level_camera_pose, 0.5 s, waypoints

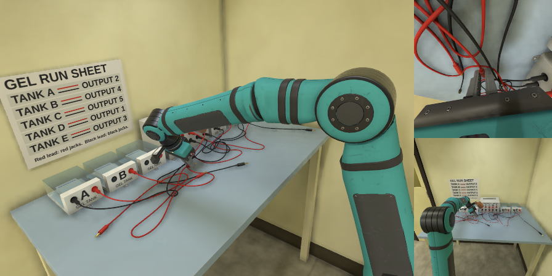R -96 469 851, 34 86 37, -74 0 67, 11. Camera 505, -3 40 92, 100 7 0
R476617463534586537426500567011

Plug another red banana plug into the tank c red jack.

R475604463529586541418500557000
